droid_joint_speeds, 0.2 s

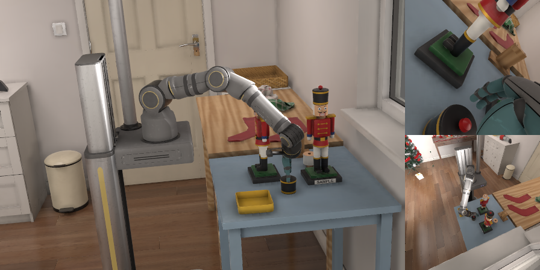R joints 22 69 -15 63 52 74 -136, 506 -152 66, 1 1 -100, 17 99 1, 72, tips 13 -3 104, 18 81 105, 3 81 106. Torso joints 581. Base. Camera 139 -1852 822, 4 95 -32, 99 -7 -8

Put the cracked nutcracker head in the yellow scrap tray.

[-0.10, -0.51, -0.08, 0.52, 0.11, -0.06, 0.71, 0.06, 0.000, 0.000, 0.000, 0.000, 0.000, 0.000, 0.000, 0.000, 0.000, 0.000, 0.000, 0.000, 0.00]
